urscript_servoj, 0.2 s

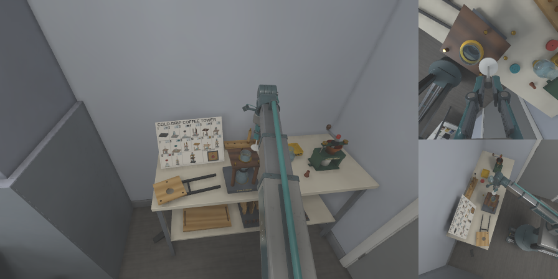R joints 13 103 129 131 0 -103 -54, 732 -162 343, 0 -1 -100, 65 -76 0, 12. Torso joints 701. Camera 40 160 921, 76 -9 -64, -11 -99 0
servoj([0.2317, 1.7953, 0.129, 0.131, -0.0055, -1.7962, -0.9352])
rq_move(222)
set_torso([0.701])

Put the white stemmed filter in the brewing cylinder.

servoj([0.1754, 1.8030, 0.120, 0.123, -0.0012, -1.8067, -0.8783])
rq_move(238)
